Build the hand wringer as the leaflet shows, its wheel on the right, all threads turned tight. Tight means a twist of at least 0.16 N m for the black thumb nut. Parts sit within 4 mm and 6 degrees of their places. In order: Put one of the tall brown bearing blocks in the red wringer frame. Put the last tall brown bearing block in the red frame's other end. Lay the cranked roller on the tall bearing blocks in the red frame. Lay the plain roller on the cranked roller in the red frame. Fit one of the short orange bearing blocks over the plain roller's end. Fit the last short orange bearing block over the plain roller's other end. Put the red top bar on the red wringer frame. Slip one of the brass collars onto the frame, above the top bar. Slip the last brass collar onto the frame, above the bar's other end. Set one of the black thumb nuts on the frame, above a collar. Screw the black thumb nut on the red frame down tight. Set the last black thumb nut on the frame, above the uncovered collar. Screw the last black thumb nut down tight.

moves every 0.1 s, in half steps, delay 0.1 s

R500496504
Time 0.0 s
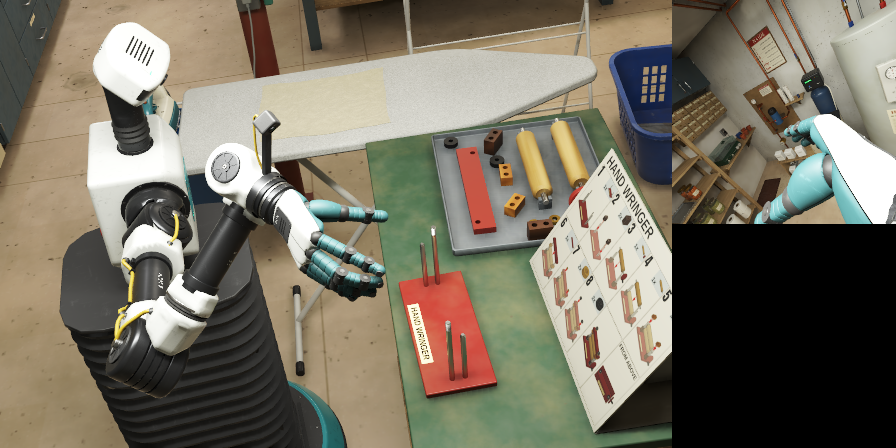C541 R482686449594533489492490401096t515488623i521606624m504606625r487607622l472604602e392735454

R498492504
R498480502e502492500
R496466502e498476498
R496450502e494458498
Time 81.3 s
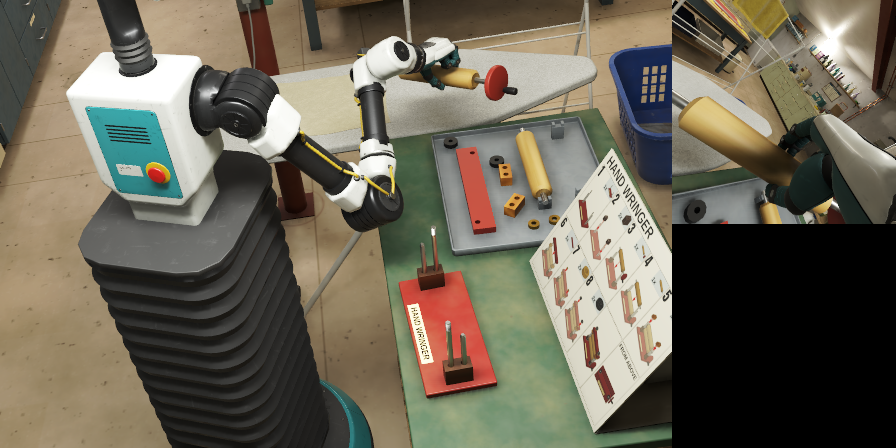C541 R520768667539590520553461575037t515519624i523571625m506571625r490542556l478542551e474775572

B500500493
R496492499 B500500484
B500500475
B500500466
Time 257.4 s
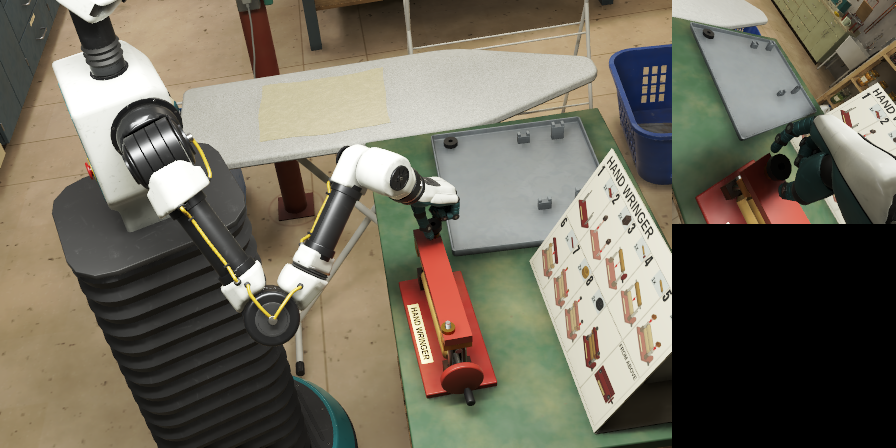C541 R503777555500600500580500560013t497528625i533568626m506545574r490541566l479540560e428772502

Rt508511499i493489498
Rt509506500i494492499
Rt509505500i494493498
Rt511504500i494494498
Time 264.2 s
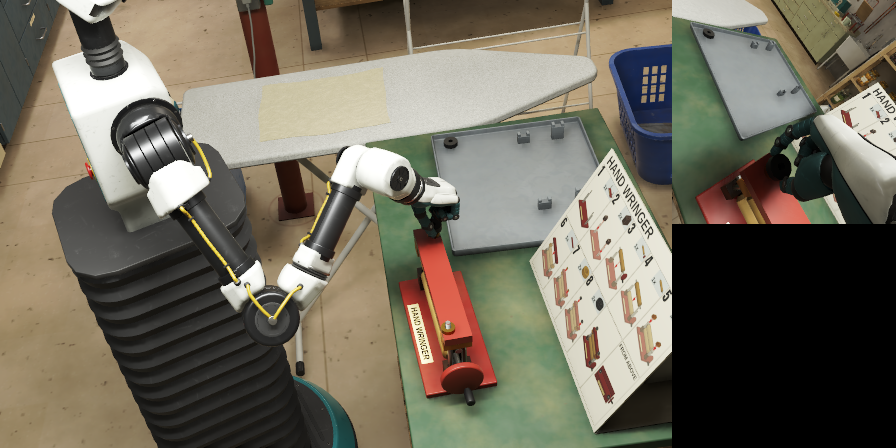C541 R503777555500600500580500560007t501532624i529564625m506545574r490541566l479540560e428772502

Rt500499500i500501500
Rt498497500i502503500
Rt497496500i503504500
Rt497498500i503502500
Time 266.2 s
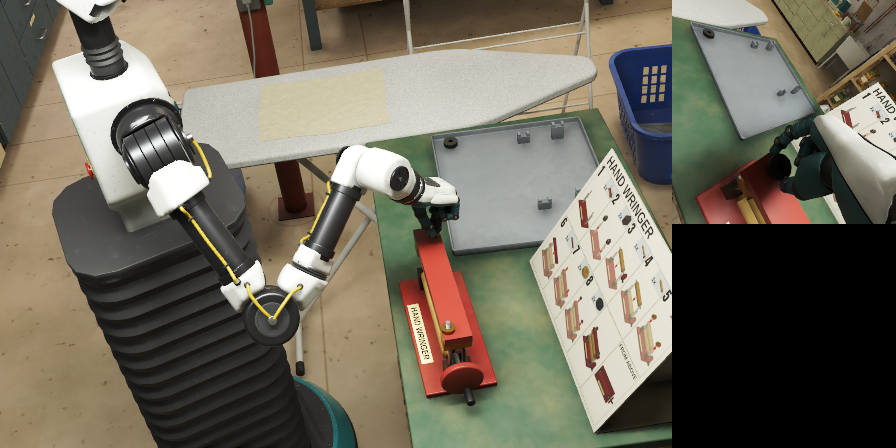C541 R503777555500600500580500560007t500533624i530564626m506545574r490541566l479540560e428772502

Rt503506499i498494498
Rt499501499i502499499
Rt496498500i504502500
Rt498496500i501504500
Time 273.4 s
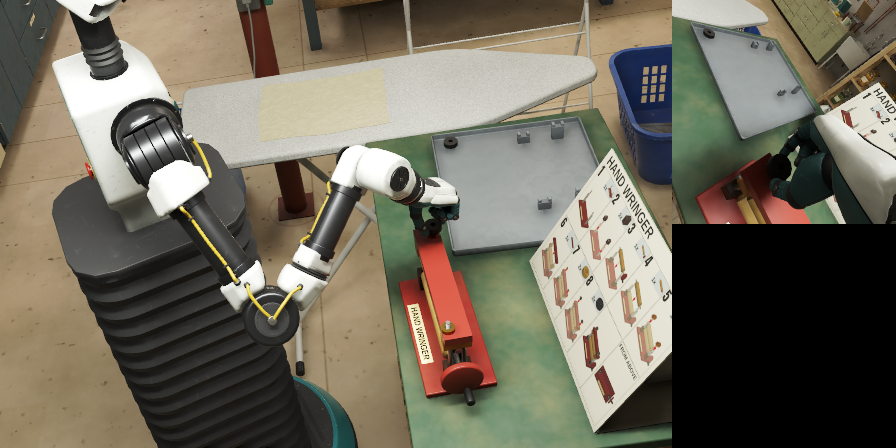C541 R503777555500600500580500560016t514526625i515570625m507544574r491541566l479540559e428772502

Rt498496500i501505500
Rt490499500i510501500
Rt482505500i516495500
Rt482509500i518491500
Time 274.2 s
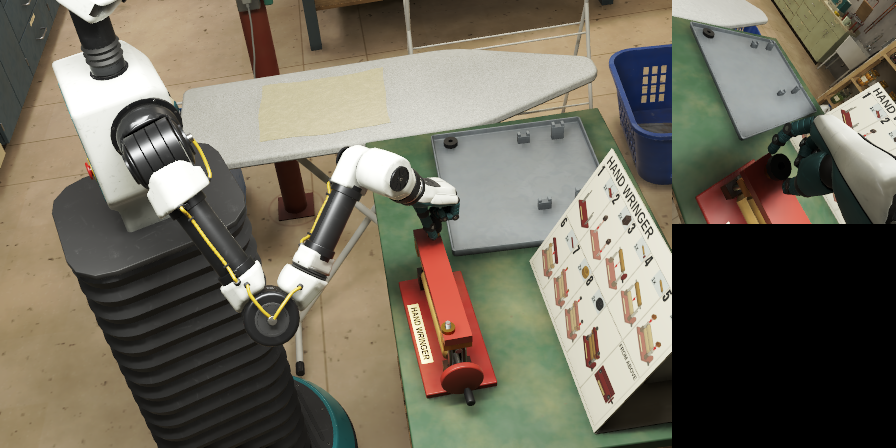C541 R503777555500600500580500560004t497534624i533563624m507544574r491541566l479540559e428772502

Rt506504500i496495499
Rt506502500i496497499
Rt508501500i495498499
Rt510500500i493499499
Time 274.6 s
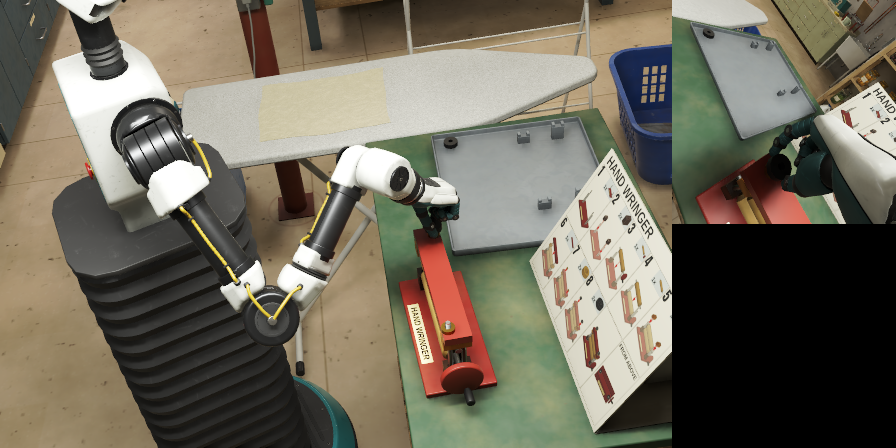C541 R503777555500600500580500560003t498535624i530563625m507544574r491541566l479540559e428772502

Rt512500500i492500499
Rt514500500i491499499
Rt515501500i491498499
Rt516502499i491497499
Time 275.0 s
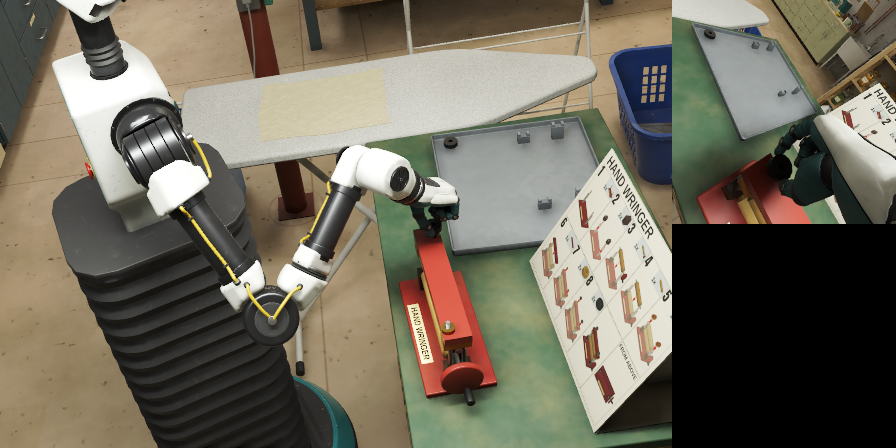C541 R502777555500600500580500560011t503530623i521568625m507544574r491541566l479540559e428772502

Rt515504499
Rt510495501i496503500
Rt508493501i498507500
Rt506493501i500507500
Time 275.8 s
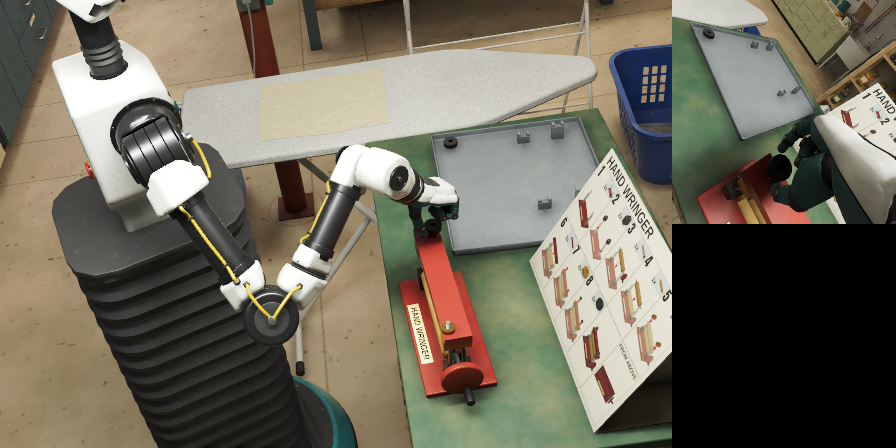C541 R502777555500600500580500560021t505523625i524574625m507544574r491541566l479540559e428772502

Rt494510499i506491499
Rt502510499i498491499
Rt507509500i495492499
Rt507504500i495495499
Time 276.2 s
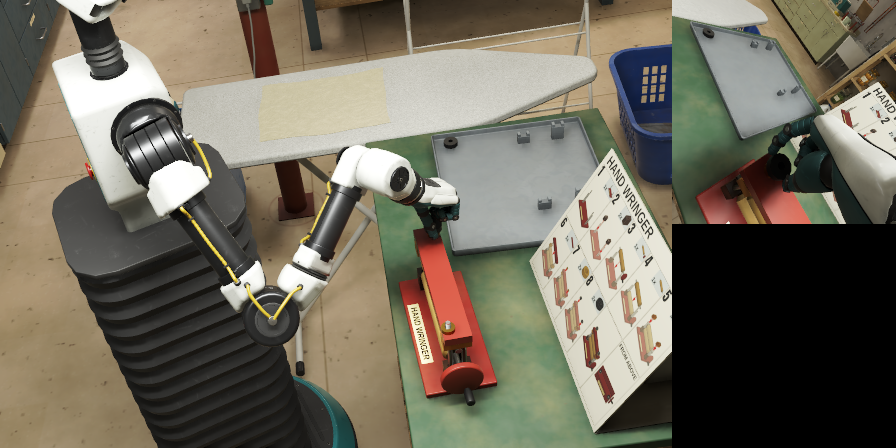C541 R503777554500600500580500560003t497535624i532562625m507544574r491541566l479540559e428772502

Rt506502500
R499498502t507501500i495498499
Rt509501500i494499499
Rt511500500i492500499
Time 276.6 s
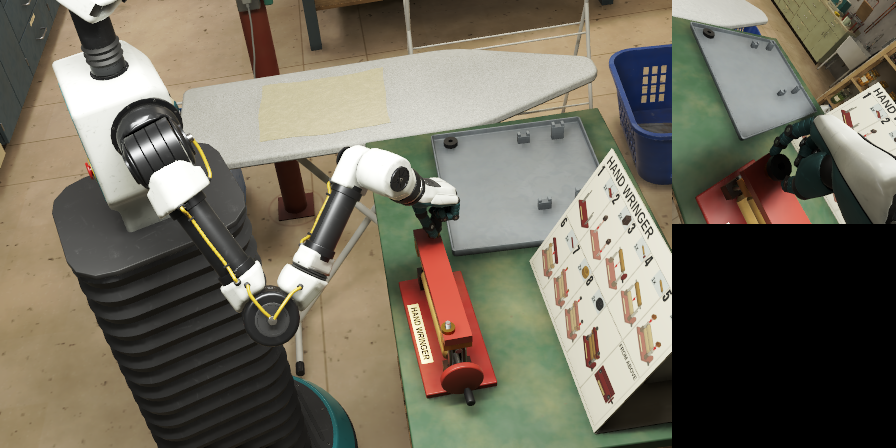C541 R503777555500600500580500560004t499534624i529563625m507544574r491541566l479540559e428772502

Rt513500500i492499499
Rt514501499i491498499
Rt515502499i492497499
Rt515504499i493496499
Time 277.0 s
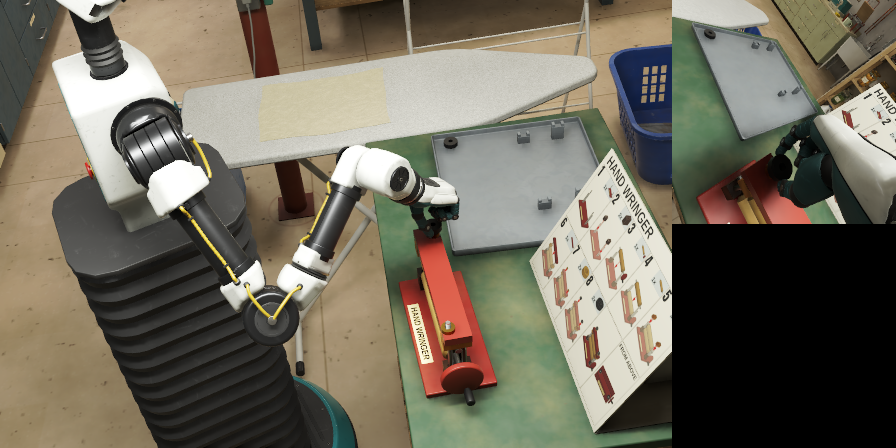C541 R503777554500600500580500560012t505529623i519569625m507544574r491541566l479540559e428772502

Rt511503500i496495499
Rt509499501i498500500
Rt508494501i499505500
Rt508493501i499507500
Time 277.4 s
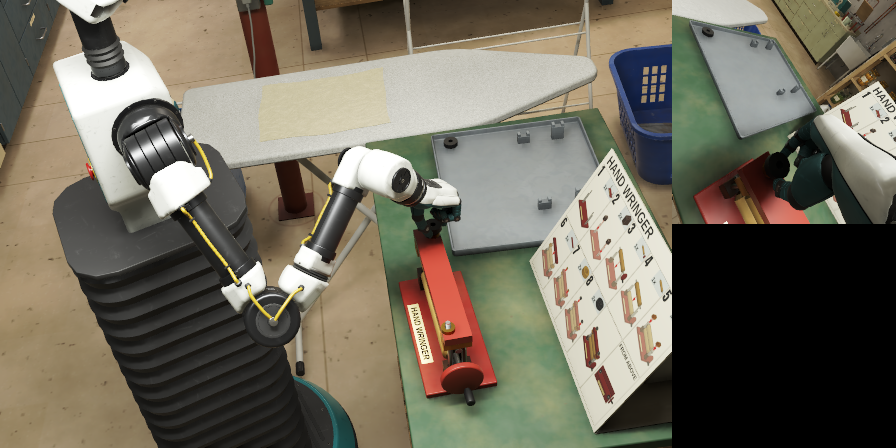C541 R503777554500600500580500560016t512526624i515570625m507544574r491541566l479540559e428772502

Rt504495500
Ri500503500
Rt498499500i501501500
hold
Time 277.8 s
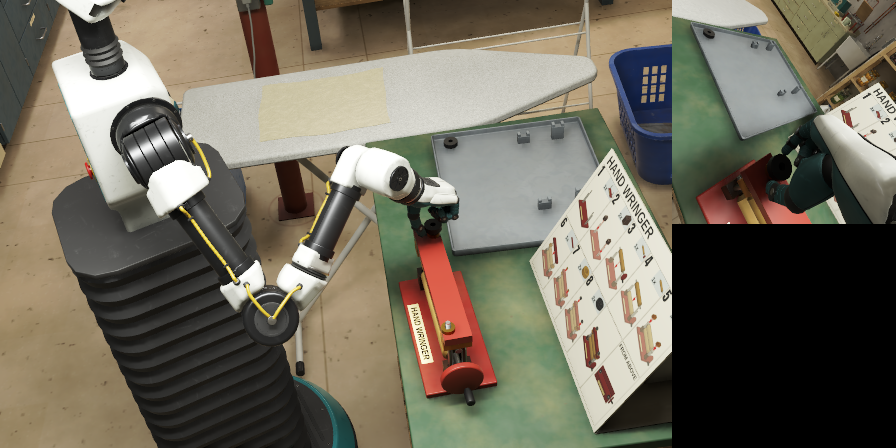C541 R503777555500600500580500560023t516521624i515576625m507544574r491541566l479540559e428772502

Rt500499500i500499500
Rt500499500i500498500
Rl500499501
Rt500504500i500497500
Ri500496500
Rt500504500
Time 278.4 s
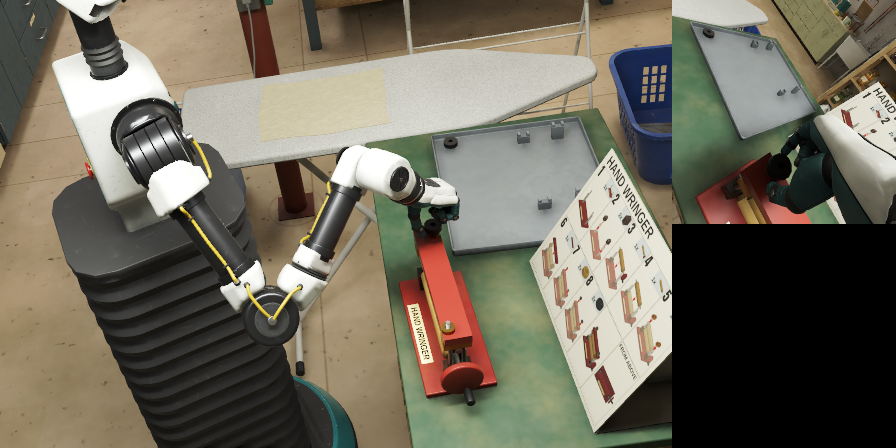C541 R503777555500600500580500560021t515522624i515573625m507544574r491541566l479539560e428772502

Rt500504500i500496500
Ri500496500
Rt500504500
Rt500503499
Rt501510498i502490498m500500497r499500498l500500498
Rt501517495i502483495r499500497l501500497
Rt501518494i502481494m500500497
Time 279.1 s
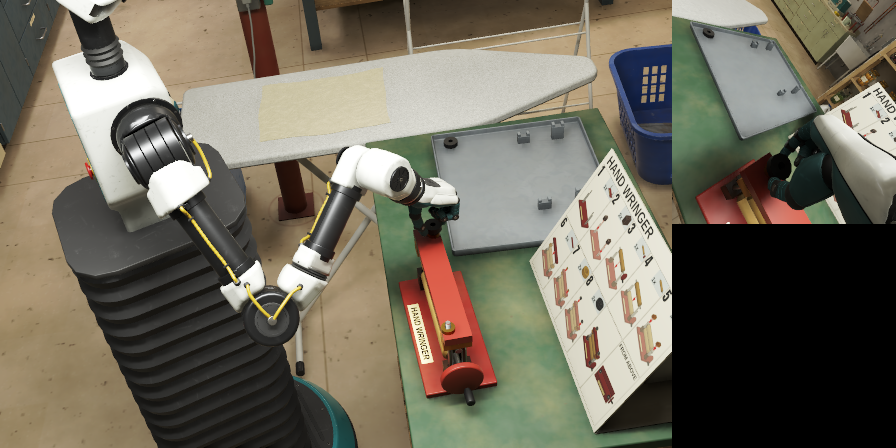C541 R503777554500600500580500560014t515527624i515569625m507544573r490541565l478539559e428772502

Rt501519494i502481494m500500497r500500497l501501497
Rm500500497r500500497
Rm500500497l501500498
Rm500500497r500500497l500500498
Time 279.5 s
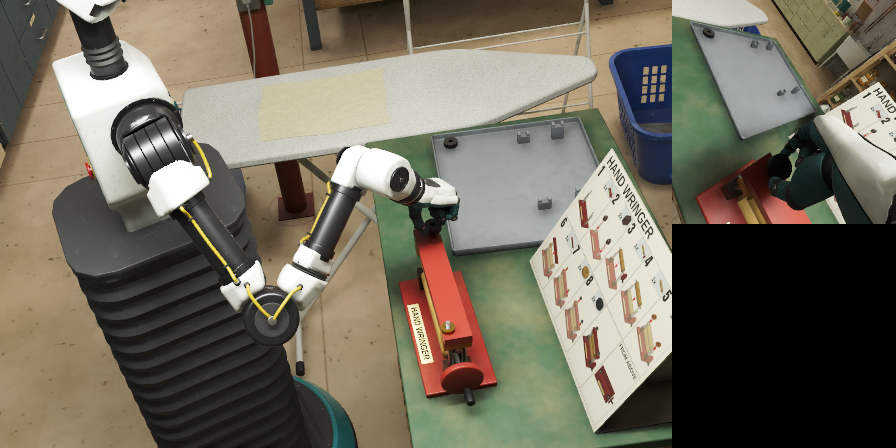C541 R503777555500600500580500560014t515527624i515568625m507544568r490540560l479540555e428772502

hold
Rm500500497r500501497l500500498
R499496502500504500500
R499496502500514500500m500500497r500501498l500501498
R499496502500522500500
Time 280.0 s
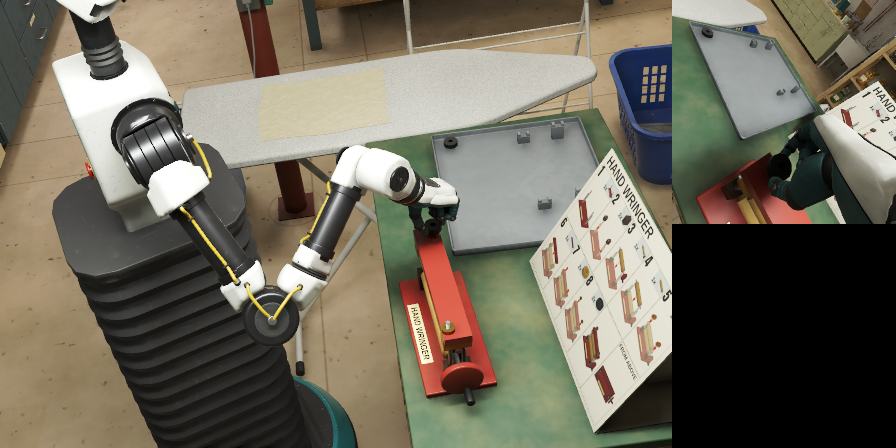C541 R503777555500600500582500557013t515528624i515568625m507544565r490541558l479540553e428773504

R499496502500526498500
R499496502500526498500t503519495m500501499r500501499l500501499
R499496502500526500500
R500496502500524500500t506519495r500501499
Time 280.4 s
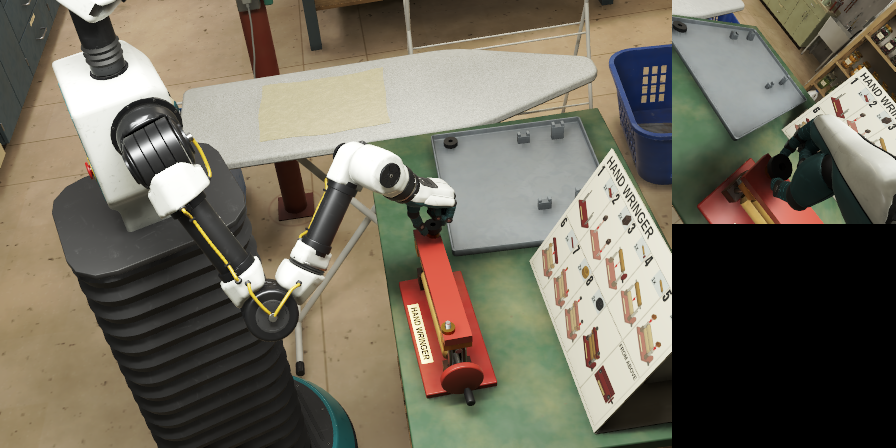C541 R502777555500600501591499542014t511527624i515568625m507545563r490542556l478541551e426778512

R500496500500516500500
R498496500500512500500t508520494i502482495
R498496500498510500500
R498496500498510500500t510520494
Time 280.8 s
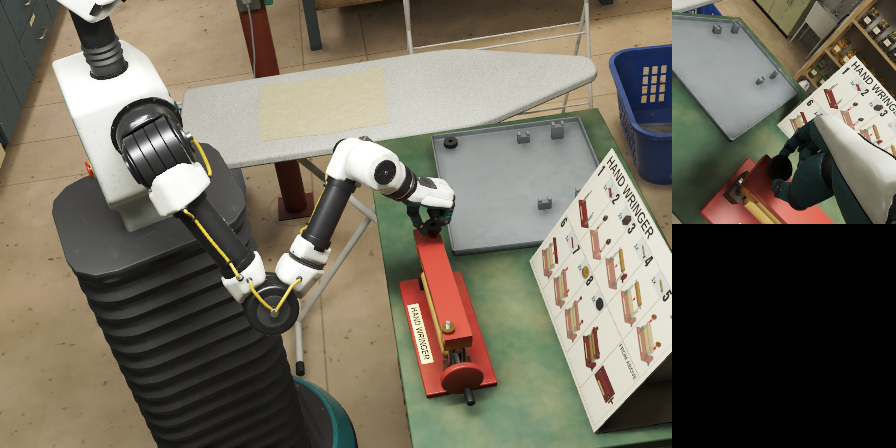C541 R503777555500600501594500533014t510527624i516568625m507545563r490542556l478541551e426780517

R498496500500510500500
R498496500500510498500
R498496500500500500500t512520494
hold
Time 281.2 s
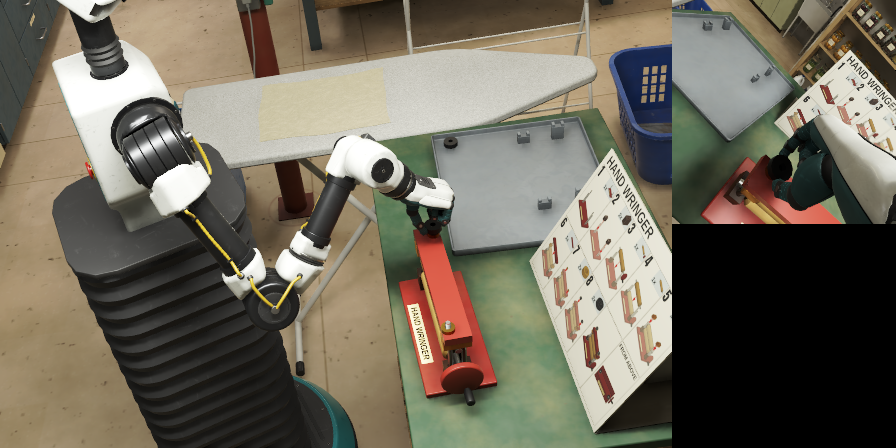C541 R503777555500600501595500530014t510527624i516567625m507545563r490542556l478541551e425781520

hold
hold
Rt512520494i501483495
Ri501484495
Rt506509498i500492498
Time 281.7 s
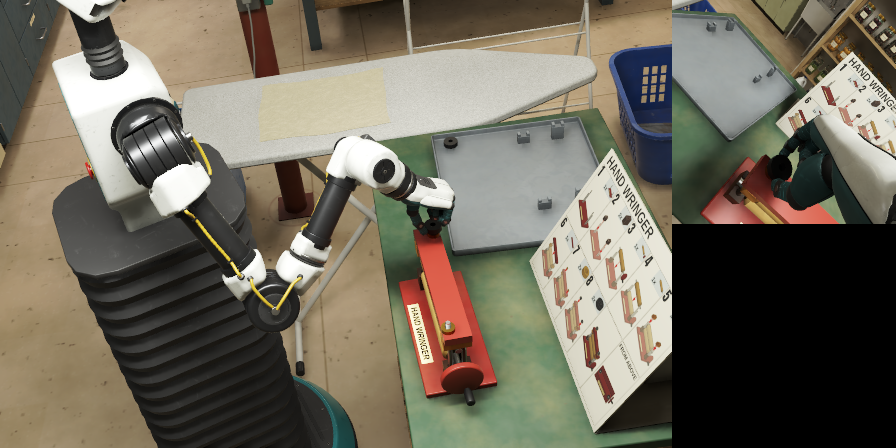C541 R503777555500600501595500532014t511527624i516567625m507545563r490542556l478541551e426780519

Rt499500500i501500500
Rt500498500i500502500
Rt500496500i500504500
Rt502491500i499508500m500499503r500499502l500499502
Rt503491500i499509500m500499506r500499504l500499503
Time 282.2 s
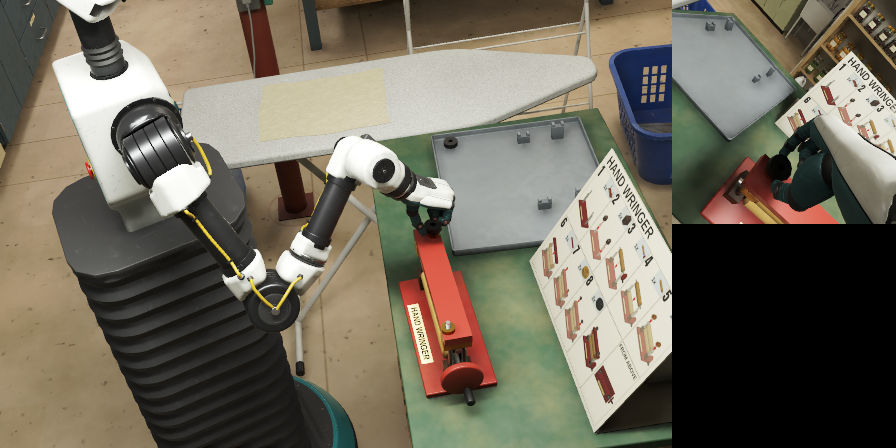C541 R503777555500600501595500531019t511524624i516571625m507545563r490542556l478541551e426780519

R497498505t503495500i499504500m500500507r500497505l501497504
Rt503498500m500500506r500499506l501499505
R499484502t502500500m499500505
R499462502m499499504r500501503l500500503
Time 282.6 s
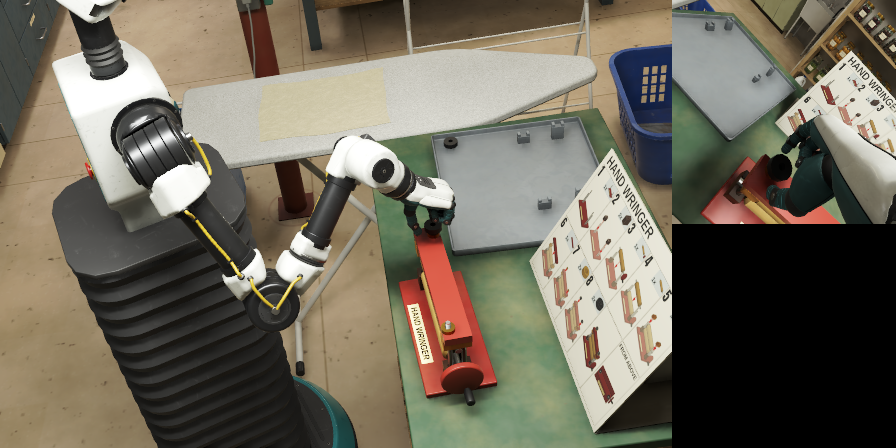C541 R502777555500600501595500531028t514517624i515577625m507544571r490540562l479539556e426780519

R514448513502502500500r500500502
R535450533504506499500r500500502l500500502
R555474554504510501500
R566506566506512501500
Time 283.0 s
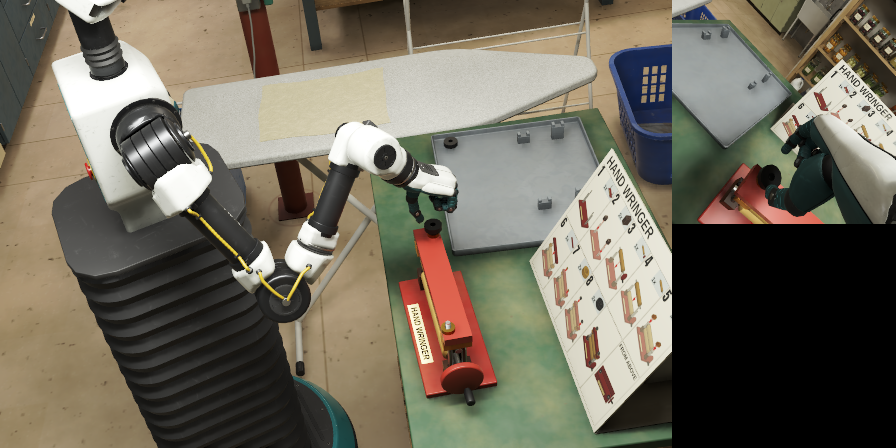C541 R506770557500600502596499529028t515517624i515577625m506543574r490540565l478539559e432778526

R563528563506512501500
R551532547506510499500
R532522529
R513510511501504498500
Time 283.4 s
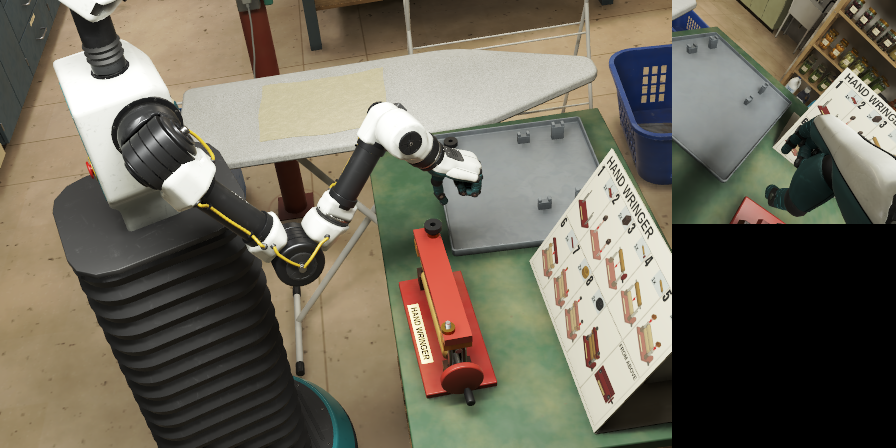C541 R518773569499600506598499522028t515517624i515577625m506543574r490541566l478539559e437777545

R501500504
hold
hold
hold
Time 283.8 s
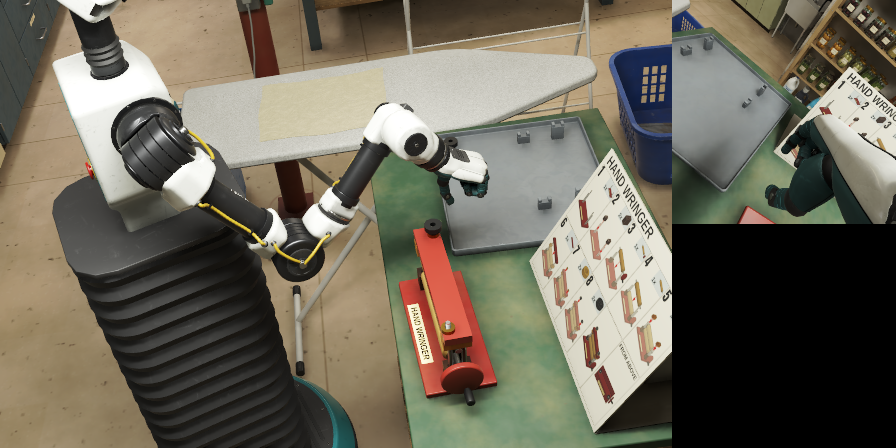C541 R520775570500600507598498520028t515517624i515577625m506543574r490541566l478539559e436777547

hold
R496496499
hold
hold
hold
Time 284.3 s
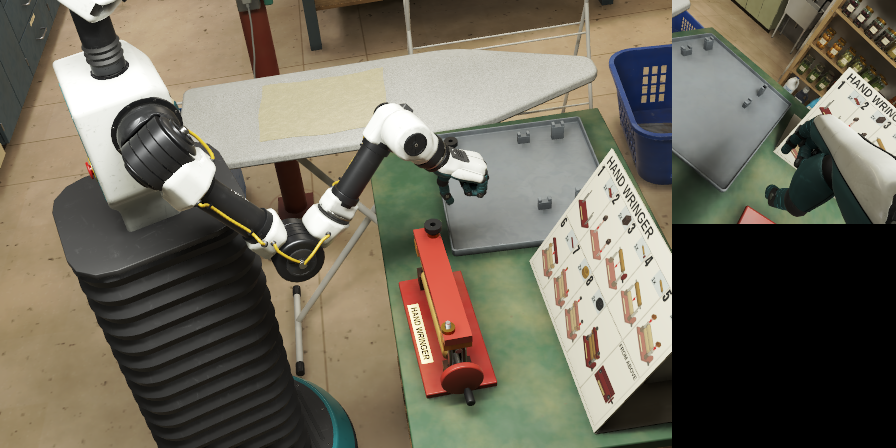C541 R520774570500600507598498520028t515517624i515577625m506543574r490541566l478539559e436777546

B500500501
B500500509
B500500522
B500500538
B500500551
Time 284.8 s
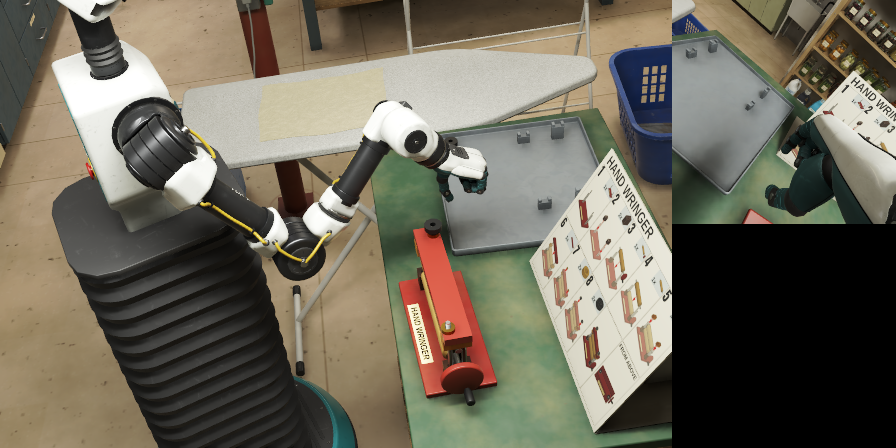C541 R520774576500600507597498524028t515517624i515577625m506543574r490541566l478539559e438777550

B500500562
B500500570
B500500574
B500499576
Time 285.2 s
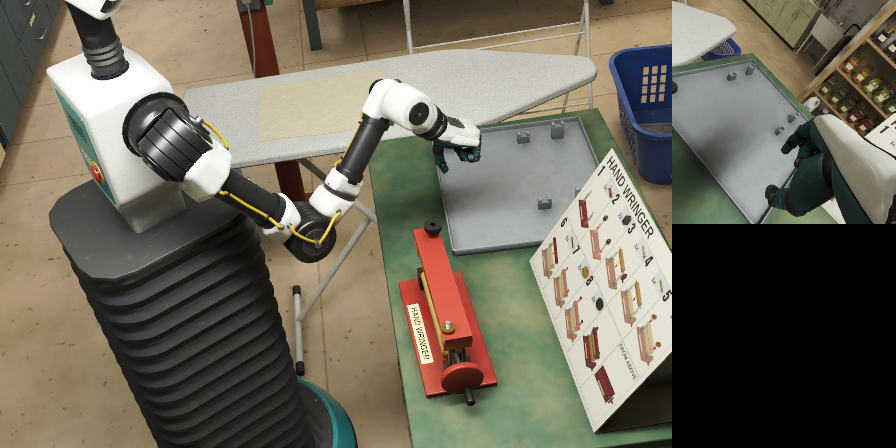C541 R519774600499600507592498539028t515517624i515577625m506543574r490541566l478539559e442777560

B500499574
B500500567
B500500558
B500500547
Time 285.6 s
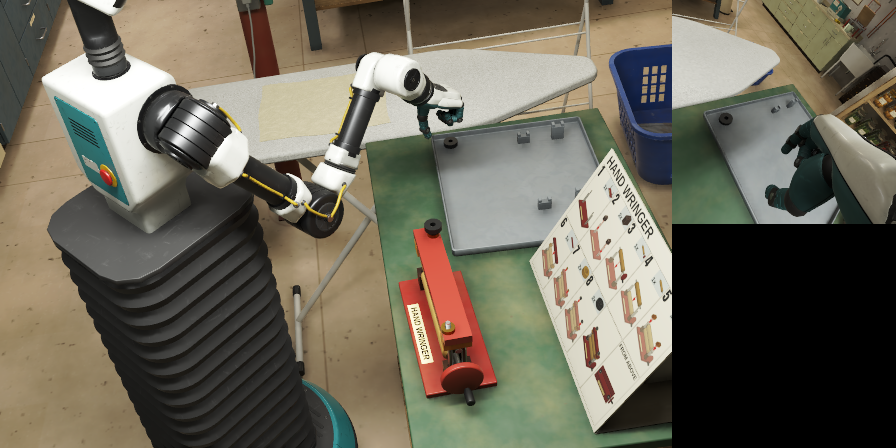C541 R510775634497600507580498559028t515517624i515577625m506543574r490541566l478539559e444777579

B500500534
B500500518
hold
hold
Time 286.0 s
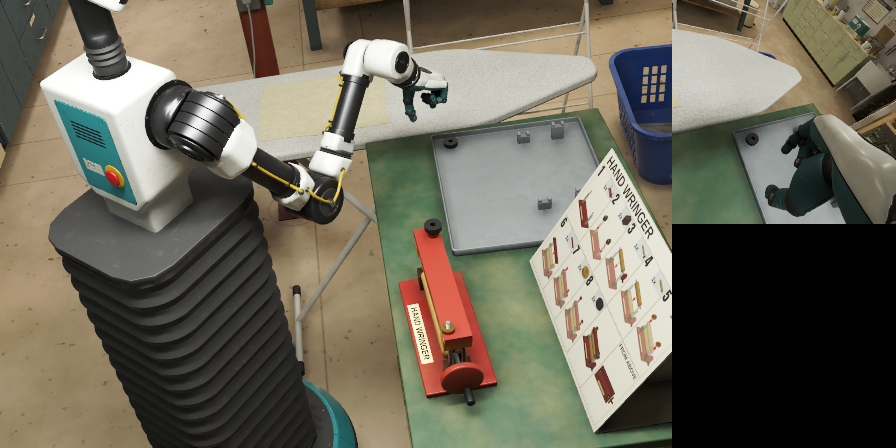C541 R505774646497600506575498566028t515517624i515577625m506543574r490541566l478539559e444777584

hold
hold
hold
R503510511499500498500
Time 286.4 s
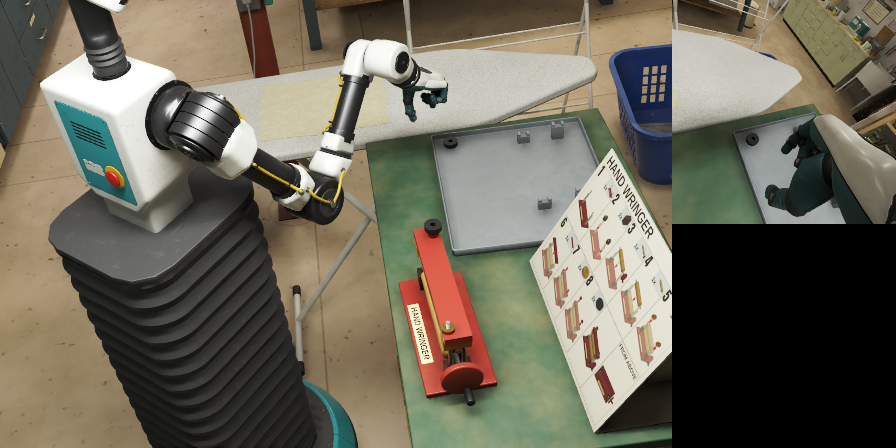C541 R505774645497600506575498566028t515517624i515577625m506543574r490541566l478539559e444777584

R510528524499500496500t500505500i500495500
R520548539498500493500t500502500i500498500
R526560549498500493500t501507499i501493499l501500499
R534570557495504495500t500499500i500501500l501500500
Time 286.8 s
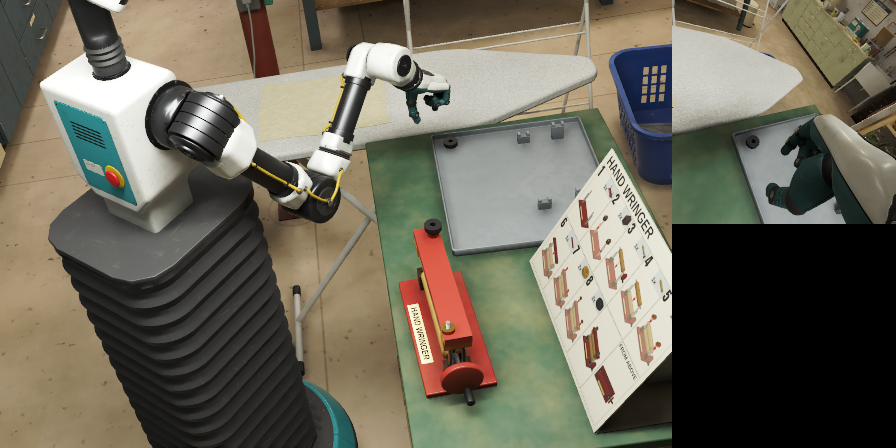C541 R508781651499600505575497566024t515520624i515574625m506543574r490541566l478539559e442777587

R538574565497510497500i500501500
R539576567496516499500
R538574563496518499500
R532570549496516499500
